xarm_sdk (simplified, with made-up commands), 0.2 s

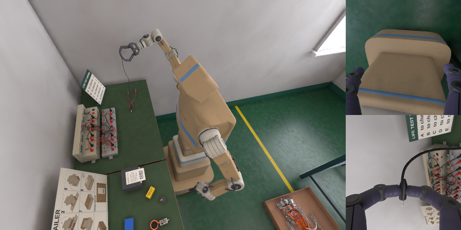R 416 -534 1212, 92 21 -33, -38 33 -87, 4, tips 0 -11 129, 0 10 130. L 26 314 502, -13 -23 -96, 99 7 -15, 126, tips 0 75 146, 0 -74 147. Base. Camera 342 563 1890, -18 -58 -80, -96 27 2
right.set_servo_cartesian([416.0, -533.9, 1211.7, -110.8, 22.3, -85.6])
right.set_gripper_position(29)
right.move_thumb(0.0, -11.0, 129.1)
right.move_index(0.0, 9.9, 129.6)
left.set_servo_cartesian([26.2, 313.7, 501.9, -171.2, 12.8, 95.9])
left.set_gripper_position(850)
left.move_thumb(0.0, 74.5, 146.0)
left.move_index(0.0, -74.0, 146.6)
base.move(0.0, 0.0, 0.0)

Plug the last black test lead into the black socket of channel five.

right.set_servo_cartesian([413.4, -547.2, 1262.8, -102.0, 17.9, -82.4])
right.set_gripper_position(0)
right.move_thumb(0.0, 2.8, 119.4)
right.move_index(0.0, -12.1, 114.0)
